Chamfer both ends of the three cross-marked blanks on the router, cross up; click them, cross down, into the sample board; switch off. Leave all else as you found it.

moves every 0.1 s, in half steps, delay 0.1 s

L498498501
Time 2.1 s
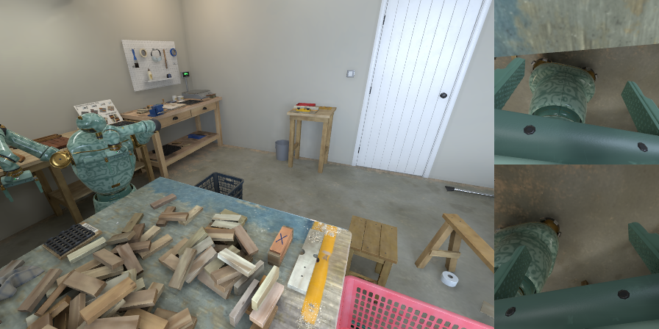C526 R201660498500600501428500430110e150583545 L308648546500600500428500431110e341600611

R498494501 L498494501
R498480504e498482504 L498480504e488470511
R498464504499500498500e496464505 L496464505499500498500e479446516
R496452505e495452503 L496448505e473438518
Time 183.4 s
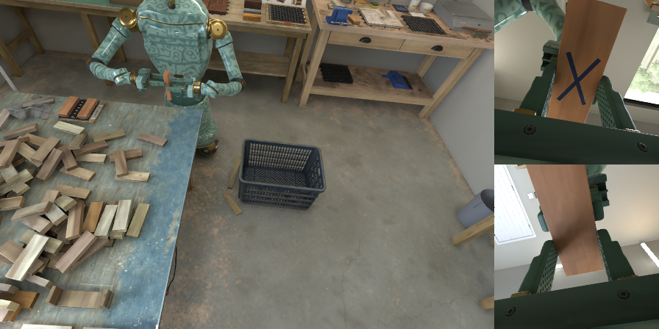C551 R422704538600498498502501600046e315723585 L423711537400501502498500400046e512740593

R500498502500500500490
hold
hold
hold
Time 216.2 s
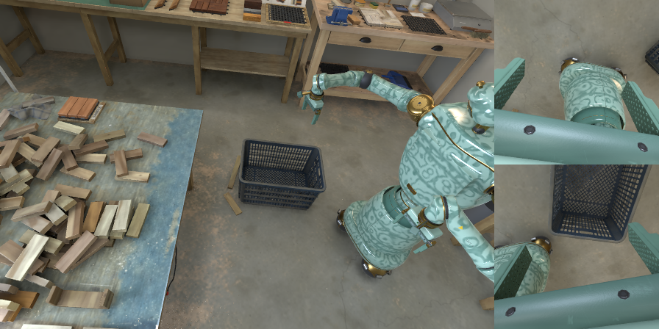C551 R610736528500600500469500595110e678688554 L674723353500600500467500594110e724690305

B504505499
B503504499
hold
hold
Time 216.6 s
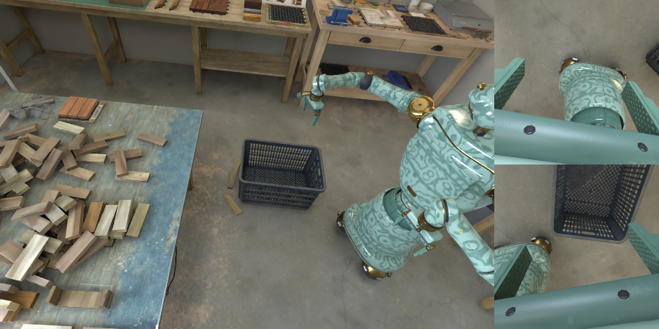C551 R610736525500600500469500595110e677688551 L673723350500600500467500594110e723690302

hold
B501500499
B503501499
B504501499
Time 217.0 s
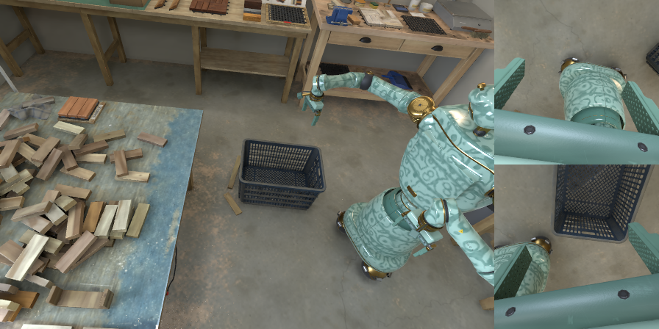C551 R610736526500600500469500595110e677688551 L673723350500600500467500595110e723690302

B504501499
B505501499
B506502499
B507502498
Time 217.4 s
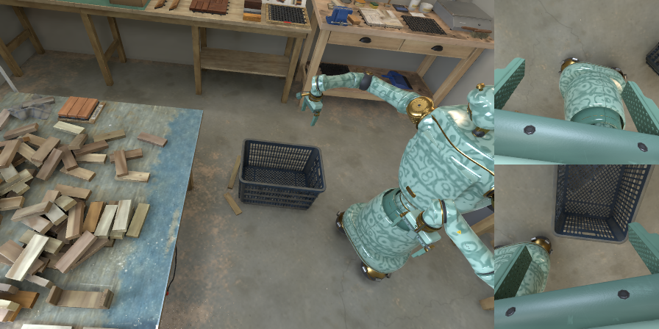C551 R609736525500600500470500595110e676688550 L671723349500600500468500595110e721690301

B507502498
B508502498
B509503498
B510503498
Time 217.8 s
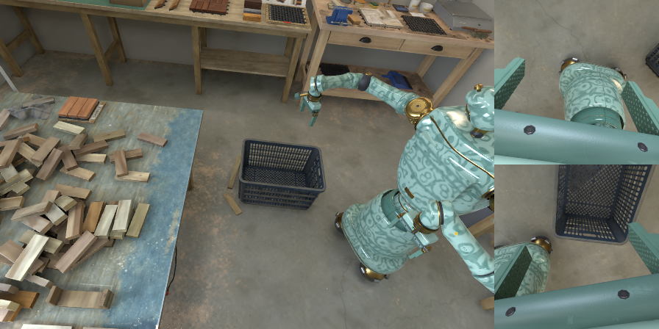C551 R607736524500600500470500595110e674688549 L668723348500600500468500595110e717690300

B511503497
B512503497
B513503497
B513504497
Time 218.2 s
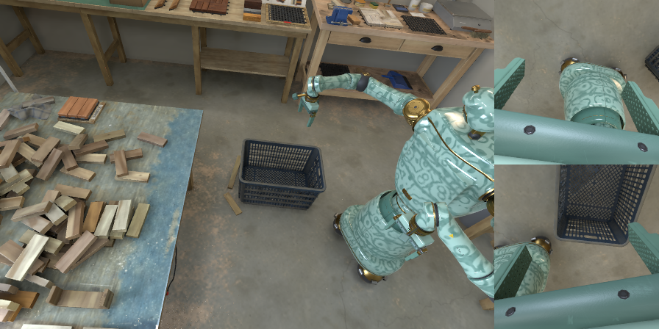C551 R603736522500600500471500596110e671688547 L663723346500600500469500595110e712690297

B514504497
B515504496
B515504496
B516505496
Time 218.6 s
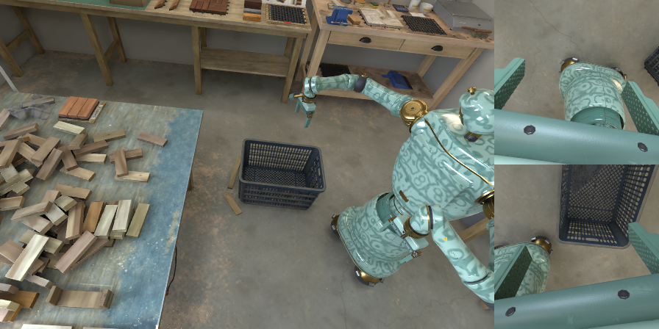C551 R599736520500600500472500596110e667688544 L657723343500600500470500595110e706690294

B517505496
B518505496
B518505496
B519505495
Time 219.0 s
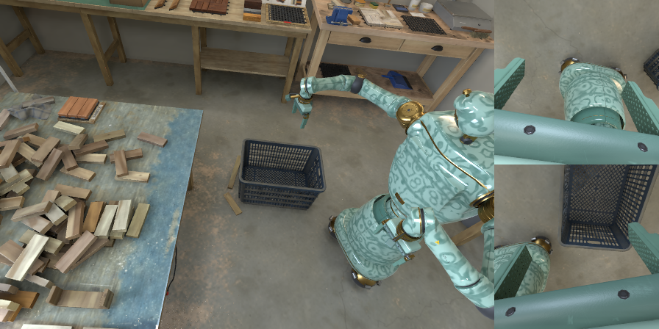C551 R594736518500600500473500596110e662688541 L650723340500600500471500596110e698690291

B520506495
B520506495
B520506495
B521506495
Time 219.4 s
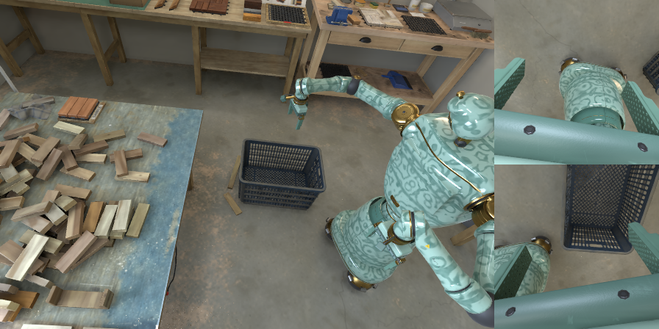C551 R588736516500600500474500597110e657688538 L641723337500600500472500596110e689690287

B522506495
B523506495
B523506495
B523507494
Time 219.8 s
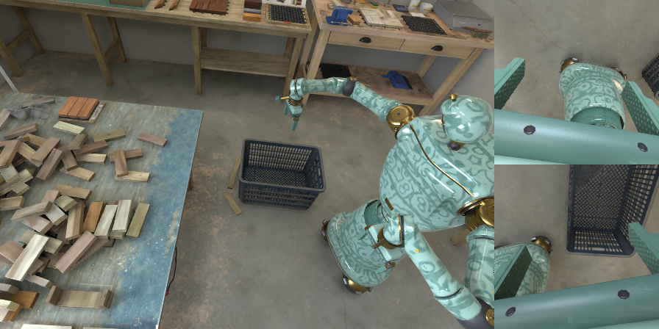C551 R581736513500600500476500597110e650688534 L632723334500600500474500596110e678690283

B524507494
B524507494
B525507494
B526507494
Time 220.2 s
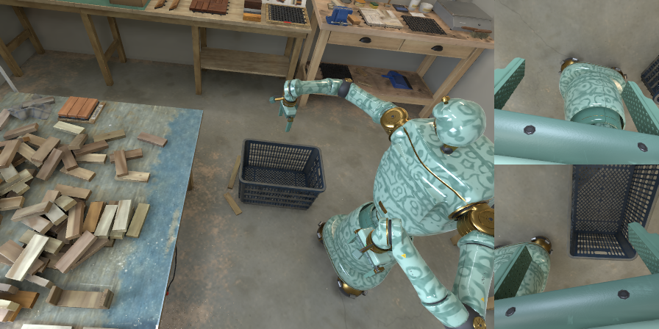C551 R574736510500600500477500597110e643688530 L622723330500600500475500597110e667690278

B526507494
B526507494
B526507494
B526508493
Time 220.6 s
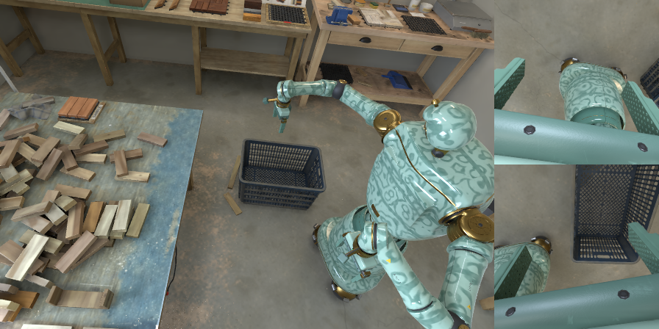C551 R566736507500600500479500598110e635688526 L610723326500600500477500597110e655690274

B527508493
B527507494
B527507494
B527508493
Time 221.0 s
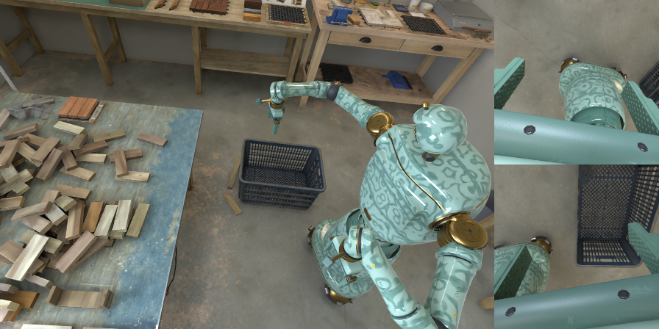C551 R557736504500600500481500598110e627688522 L598723322500600500479500598110e642690269

B528508493
B528508493
B528508493
B529508493
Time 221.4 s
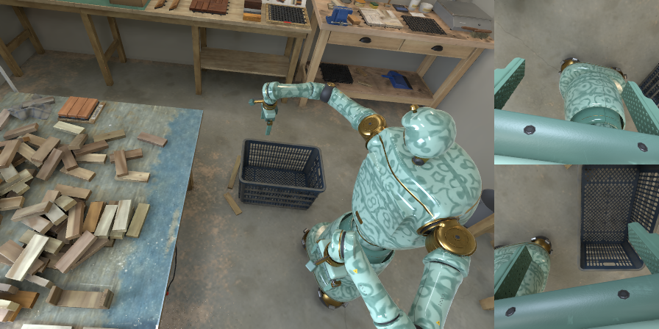C551 R549736502500600500483500599110e619688518 L586723319500600500481500598110e628690265

B529508493
B528508494
B528508494
B528508493
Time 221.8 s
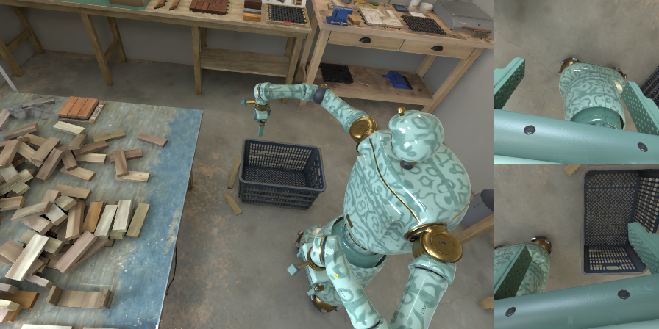C551 R539736499500600500485500599110e610688513 L573723316500600500483500599110e614690260

B528508493
B528508493
B529508493
B529508493
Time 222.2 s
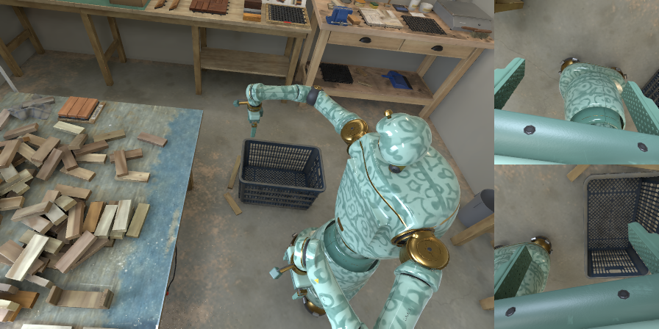C551 R531736496500600500487500599110e601688509 L560723312500600500485500599110e601690256

B528507493
B527507493
B527508494
B528508494
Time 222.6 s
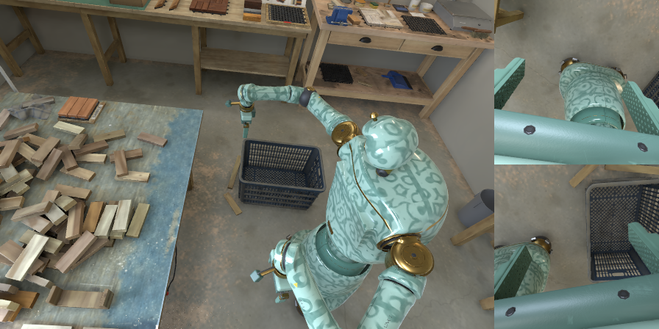C551 R522736494500600500489500599110e593688506 L548723310500600500487500599110e587690253

B527508493
B527508493
B527507494
B526507494
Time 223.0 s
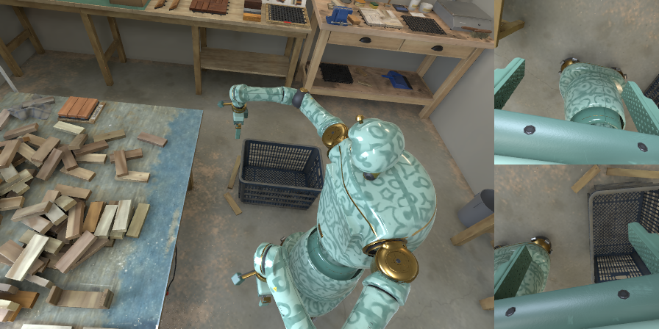C551 R513736492500600500491500600110e584688502 L535723307500600500489500599110e573690249

B526507494
B526507494
B525507494
B525507494
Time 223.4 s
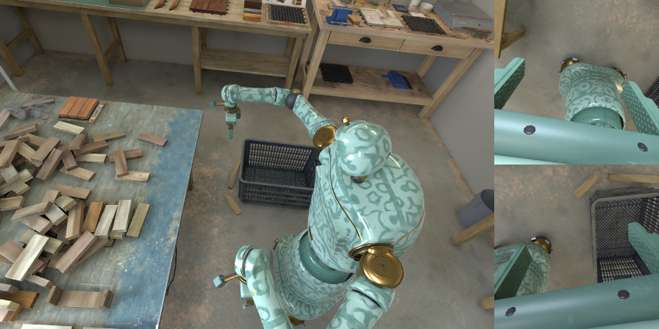C551 R504736490500600500493500600110e575688499 L523723305500600500491500600110e560690247

B524507494
B524507494
B524507494
B523506494
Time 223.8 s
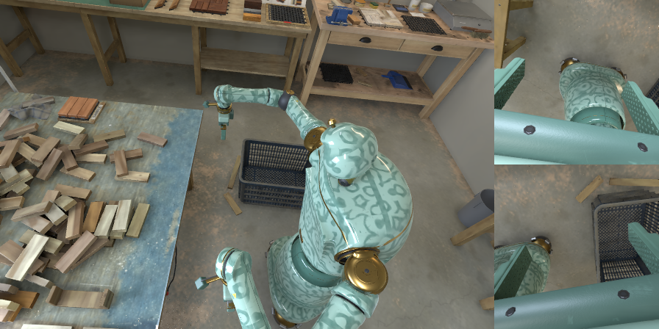C551 R496736489500600500495500600110e568688496 L512723303500600500493500600110e548690244

B522506495
B522506495
B521506495
B521506495
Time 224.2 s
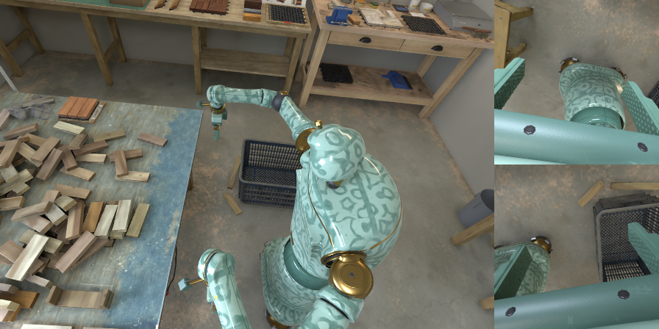C551 R489736487500600500496500600110e560688494 L502723302500600500494500600110e536690242

B520506495
B520506495
B519505495
B518505496
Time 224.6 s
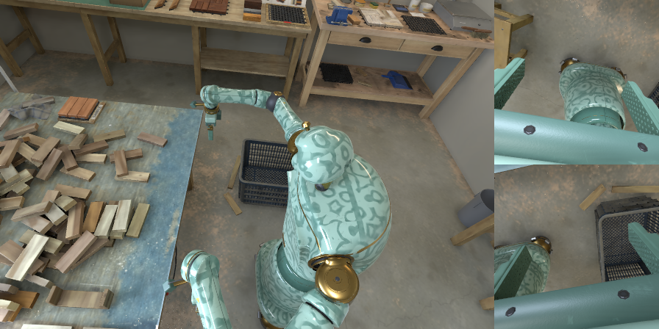C551 R482736486500600500498500600110e554688492 L492723300500600500496500600110e526690240

B517505496
B517505496
B517505496
B516504496
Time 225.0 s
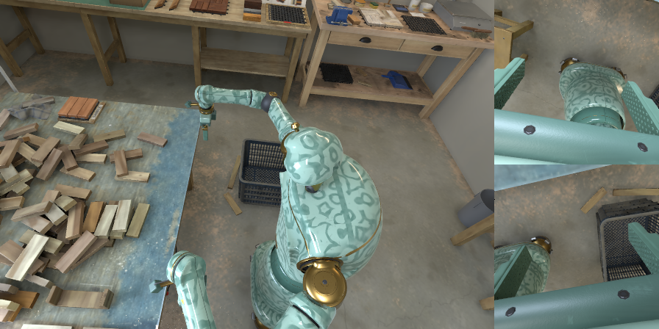C551 R476736485500600500499500600110e548688490 L484723299500600500497500600110e517690239

B515504496
B514504497
B513504497
B512503497
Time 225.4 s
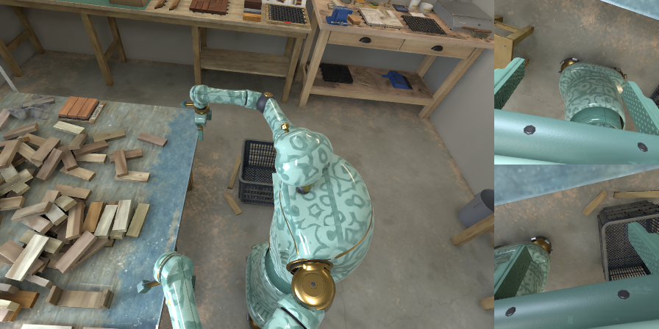C551 R471736485500600500500500600110e543688489 L477723299500600500498500600110e509690238

B511503497
B511503497
B510503498
B509503498
